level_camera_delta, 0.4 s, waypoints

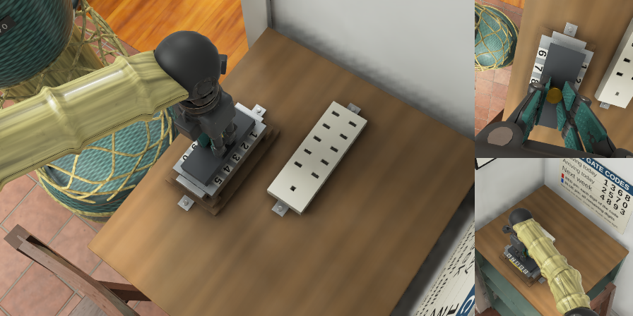R -124 767 335, 1 100 0, 81 0 -59, 22. Camera 858, -11 93 36, 99 11 0

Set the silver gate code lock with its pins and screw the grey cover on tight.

R499499500500597501490
